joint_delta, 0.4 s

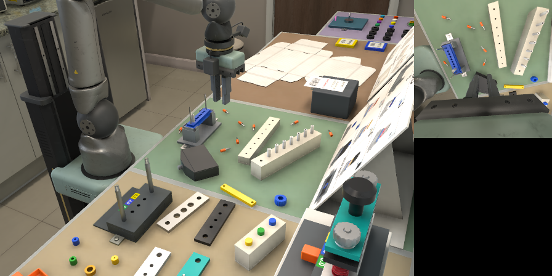R joints -8 -3 2 108 0 76 110, 407 64 157, 0 0 -100, 98 -18 0, 18. Torso joints 353. Camera 824 -751 623, -42 73 -54, 88 46 -6

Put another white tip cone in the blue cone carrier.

R523641477380502478547500
